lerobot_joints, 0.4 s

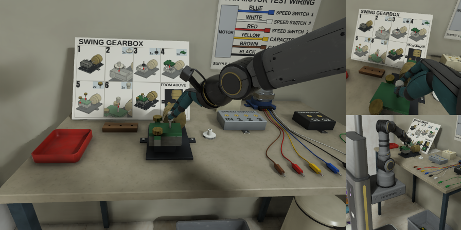R joints -10 -7 24 124 -7 8 63, 432 282 963, 13 63 -77, 99 -15 4, 4, tips 13 28 104, 13 51 105, 5 38 53. Torso joints 428. Base. Camera -33 319 1179, 90 -8 -42, -7 -100 4
{"j1.pos": -9.9, "j2.pos": -6.7, "j3.pos": 23.8, "j4.pos": 124.5, "j5.pos": -6.7, "j6.pos": 7.8, "j7.pos": 63.3, "grip.pos": 5, "thumb_x.pos": 12.5, "thumb_y.pos": 28.1, "thumb_z.pos": 104.1, "index_x.pos": 13.0, "index_y.pos": 51.5, "index_z.pos": 104.7, "middle_x.pos": 5.5, "middle_y.pos": 38.2, "middle_z.pos": 52.8, "t1.pos": 427.9, "forward.pos": 0.0, "left.pos": 0.0, "turn_left.pos": 0.0}

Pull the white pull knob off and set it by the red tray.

{"j1.pos": -11.5, "j2.pos": -6.8, "j3.pos": 23.0, "j4.pos": 122.7, "j5.pos": -5.3, "j6.pos": 9.7, "j7.pos": 61.7, "grip.pos": 0, "thumb_x.pos": 16.7, "thumb_y.pos": 59.3, "thumb_z.pos": 88.1, "index_x.pos": 18.2, "index_y.pos": 23.2, "index_z.pos": 89.3, "middle_x.pos": 5.4, "middle_y.pos": 37.8, "middle_z.pos": 53.2, "t1.pos": 427.9, "forward.pos": 0.2, "left.pos": 0.2, "turn_left.pos": 0.0}
